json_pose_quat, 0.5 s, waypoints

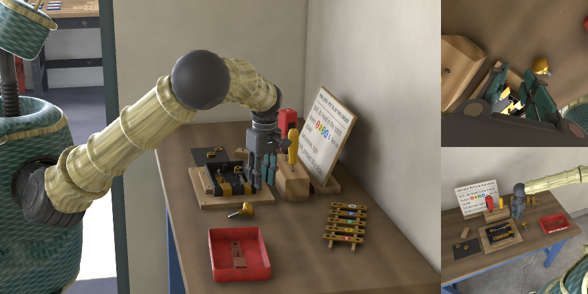R 628 -271 91, 1 6 -100, -100 -2 -2, 32. Base. Camera -382 -1689 852, 49 79 -36, 85 -53 0
{"arm": {"position": [0.628, -0.271, 0.091], "rotation": [0.027, -0.714, 0.699, 0.017], "gripper": 0.032}, "base": [0.000, 0.000, 0.000]}

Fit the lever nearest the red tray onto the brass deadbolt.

{"arm": {"position": [0.672, -0.465, 0.091], "rotation": [0.009, -0.873, 0.488, 0.001]}}
